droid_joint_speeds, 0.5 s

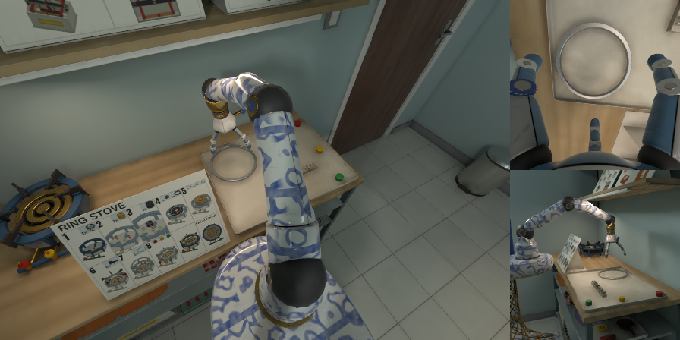R joints 21 54 29 69 -35 65 -143, 641 -92 953, 1 -15 -99, -92 39 -7, 142, tips 0 -87 144, 75 43 144, -74 43 144. Torso joints 583. Base. Camera 7 117 1601, 55 -28 -79, -46 -89 0

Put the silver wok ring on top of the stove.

[0.06, 0.13, 0.03, -0.01, 0.02, -0.11, -0.11, 0.00, 0.000, 0.000, 0.000, 0.000, 0.000, 0.000, 0.000, 0.000, 0.000, 0.000, 0.000, 0.000, 0.000]
